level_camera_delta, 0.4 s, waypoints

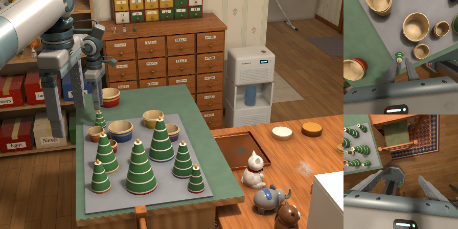R -241 468 886, 0 100 0, -14 0 -99, 128. L -326 831 1673, 0 100 -1, -14 -1 -99, 30. Base. Camera 947, -1 47 88, 100 3 0

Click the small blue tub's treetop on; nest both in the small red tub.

R500500500 L496528507501500500500 B500500500
